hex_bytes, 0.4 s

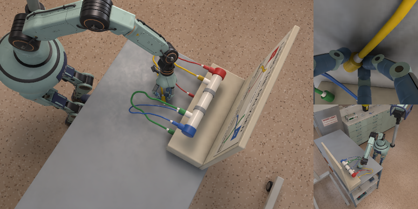R 140 1374 480, 6 89 -45, 98 2 18, 11, tips 0 -30 146, 3 1 145, -6 1 147. Base. Camera 1393, 7 95 30, 100 -7 0

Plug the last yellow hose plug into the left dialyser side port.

76097455B6BE7DC5C3D5D800800800800800800800800800800800800
